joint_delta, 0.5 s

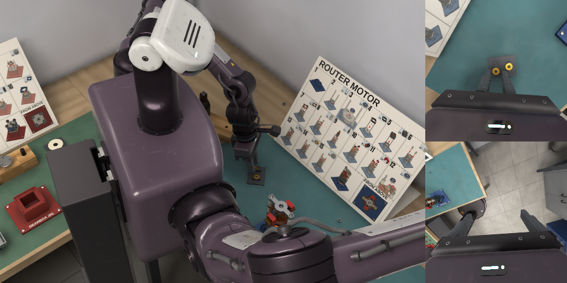R joints 4 141 -7 97 -81 50 96, 368 -491 458, 0 0 -100, 0 -100 0, 110. L joints 85 62 -125 116 -41 -19 -89, 380 232 30, 16 -14 -98, -68 -74 0, 24. Torso joints 856. Base. Camera -113 -636 1269, 25 61 -75, 92 -39 0

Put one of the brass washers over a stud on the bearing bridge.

L487492498486514499493500 B500500500
